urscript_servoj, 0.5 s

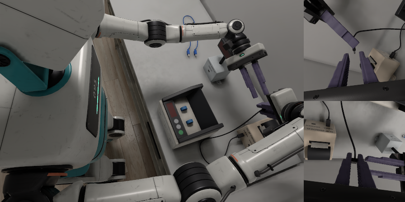R joints 81 -1 -40 37 60 -86 8, 682 -3 243, 22 43 -87, -38 86 33, 15. L joints 61 13 -21 40 97 -74 46, 691 56 243, 26 -93 -25, -58 5 -81, 26. Torso joints 348. Base. Camera 241 -201 797, 9 40 -91, 99 -8 6
servoj([1.4215, -0.0115, -0.7066, 0.6479, 1.0496, -1.5002, 0.1359]) # right
rq_move(226) # right
servoj([1.0665, 0.2282, -0.3652, 0.6991, 1.7011, -1.2986, 0.7990]) # left
rq_move(204) # left
set_torso([0.348])
set_base([0.000, 0.000, 0.0000])

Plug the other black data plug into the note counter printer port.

servoj([1.4208, -0.0079, -0.7057, 0.6536, 1.0500, -1.5029, 0.1368]) # right
rq_move(255) # right
servoj([1.0613, 0.2290, -0.3654, 0.7105, 1.7001, -1.2960, 0.8040]) # left
set_base([-0.066, 0.002, -0.0830])
